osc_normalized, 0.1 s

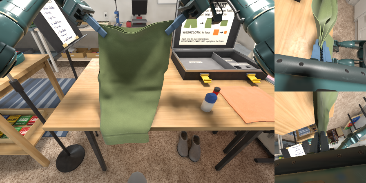R 589 -113 1095, -10 71 -69, -99 -1 14, 4. L 589 123 1088, -10 -71 -70, -99 0 13, 4. Base. Head 0 38. Camera 116 0 1188, 79 0 -62, 0 -100 0

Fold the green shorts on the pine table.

[0.009, 0.000, -0.059, -0.005, -0.026, 0.004, 1.00, 0.008, -0.001, -0.058, 0.000, -0.026, -0.001, 1.00, 0.000, 0.000, 0.000, 0.000, 0.000]
